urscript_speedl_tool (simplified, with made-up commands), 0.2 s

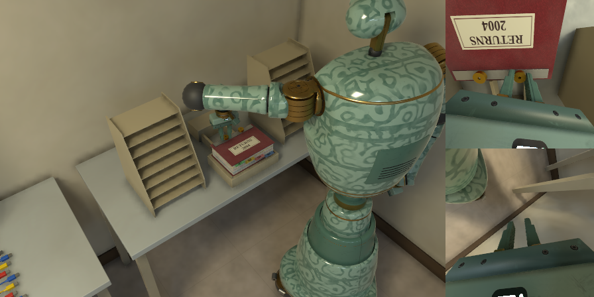R 636 1450 1233, -19 85 49, -30 -52 80, 22. L -57 1125 1266, 0 100 -1, -94 0 -35, 23. Base. Camera 2041, -4 69 73, 100 6 0

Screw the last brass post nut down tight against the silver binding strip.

right: speedl(in_tool([0.000, 0.000, 0.000, 0.00, 0.00, 0.00]), a=5)
right: rq_move(204)
left: speedl(in_tool([0.000, 0.000, 0.000, 0.00, 0.00, 0.01]), a=5)
left: rq_move(211)
set_base([0.000, 0.000, 0.00])
